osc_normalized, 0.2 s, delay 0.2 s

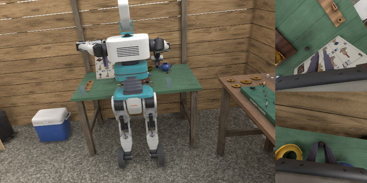R 734 -265 765, 50 0 -87, 0 -100 0, 26. L 540 300 897, 0 0 -100, 50 86 0, 19. Base. Camera -1606 -115 1619, 89 4 -45, 0 -100 -10

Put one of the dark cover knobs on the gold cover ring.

[-0.043, 0.029, 0.107, 0.001, 0.000, 0.071, 0.71, 0.000, 0.000, 0.000, 0.000, 0.000, 0.000, 0.71, 0.000, 0.000, 0.000]
